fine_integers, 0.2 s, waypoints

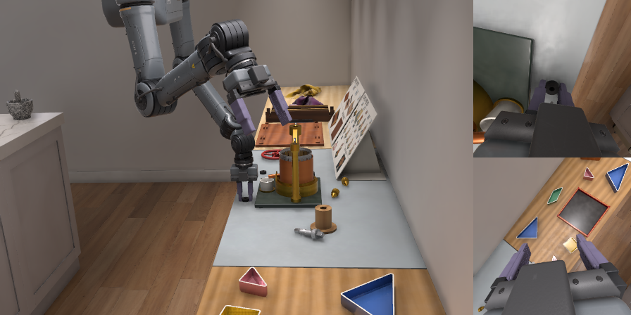R 407 -597 475, 39 -38 -84, -69 -72 0, 94. L 264 125 14, 0 0 -100, -100 0 0, 26. Base. Camera 488 -1705 758, -13 94 -30, 99 12 -5
40664,-59664,47542,26196,-10593,7733,9400,26394,12547,1393,22182,-22218,-53,2616,0,0,0

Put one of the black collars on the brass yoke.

40662,-59666,47545,26196,-10592,7733,9400,26502,12445,3543,22184,-22211,-51,0,10,5,0
